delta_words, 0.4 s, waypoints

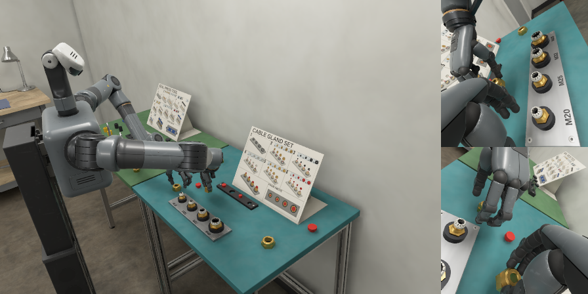R -137 875 1355, 1 100 0, -32 1 95, 23, tips 16 26 123, 25 66 125, 6 67 124, -13 42 57. L -272 876 1400, 2 100 -1, -91 2 41, 58, tips 17 -11 124, 27 -83 125, 6 -86 125, -13 -40 66. Base. Camera 959, -4 45 89, 100 9 0

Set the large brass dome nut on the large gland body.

R left 49 up 18 near 40 cw 2 close 15t503514496i499492498m500493498r500501499 L left 17 down 7 away 44 tipaway 1 ccw 7 tipleft 1 close 10t500496500i500506500m500507500r500500500 B500500500
